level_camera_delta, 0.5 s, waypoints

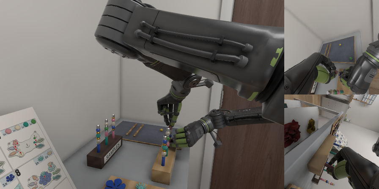R 123 334 643, -89 37 27, -29 -1 -96, 1, tips 16 35 124, 17 55 126, 7 45 62, -10 43 56, -22 41 51. L 120 250 646, -1 100 -1, 34 0 -94, 2, tips 16 -38 124, 24 -56 125, 6 -54 125, -10 -41 58, -21 -40 52. Base. Camera 404, 1 21 98, 100 -3 0

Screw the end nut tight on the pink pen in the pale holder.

R501501500500500500499t503516495i501485494m500500500r500500500l501500500 L499501501499581499498t500488496i499506498m500505498r499499499l500499499 B500500500
